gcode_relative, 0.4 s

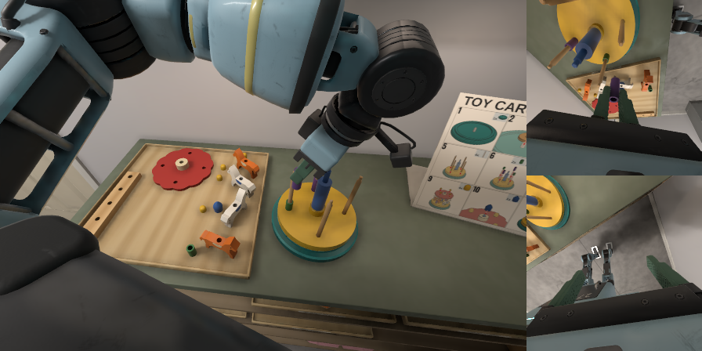R 300 -246 364, 0 0 -100, 0 -100 0, 110. L 453 74 217, 9 37 -93, -97 24 1, 16. Base. Head 23 46. Camera 176 31 490, 64 27 -72, 39 -92 0

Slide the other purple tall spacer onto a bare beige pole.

T2 G91 G1 X-8.3 Y-58.3 Z15.0 A-0.3 B-0.2 C0.5 S8.2
